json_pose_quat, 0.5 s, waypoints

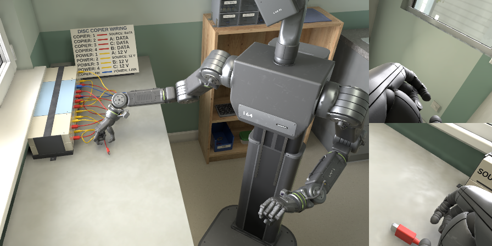R 256 -635 830, 25 25 -94, 87 -48 10, 13, tips 15 21 91, 14 58 92, 5 36 62, -8 34 56, -18 33 50. L 337 105 934, 83 -27 -49, -37 40 -84, 13, tips 14 -21 90, 14 -57 92, 5 -36 62, -8 -34 56, -18 -33 50. Base. Camera 975 225 1783, -67 -42 -62, -54 84 1
{"right": {"position": [0.256, -0.635, 0.830], "rotation": [0.042, -0.843, -0.507, -0.173], "gripper": 0.013, "thumb": [0.015, 0.021, 0.091], "index": [0.014, 0.058, 0.092], "middle": [0.005, 0.036, 0.062], "ring": [-0.008, 0.034, 0.056], "little": [-0.018, 0.033, 0.050]}, "left": {"position": [0.337, 0.105, 0.934], "rotation": [0.348, -0.408, 0.762, -0.363], "gripper": 0.013, "thumb": [0.014, -0.021, 0.090], "index": [0.014, -0.057, 0.092], "middle": [0.005, -0.036, 0.062], "ring": [-0.008, -0.034, 0.056], "little": [-0.018, -0.033, 0.050]}, "base": [0.000, 0.000, 0.000]}

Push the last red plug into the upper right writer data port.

{"right": {"position": [0.259, -0.632, 0.805], "rotation": [0.010, -0.852, -0.487, -0.192], "thumb": [0.015, 0.022, 0.091], "index": [0.015, 0.056, 0.092], "ring": [-0.008, 0.034, 0.055]}, "left": {"thumb": [0.014, -0.021, 0.091], "index": [0.014, -0.057, 0.091]}}
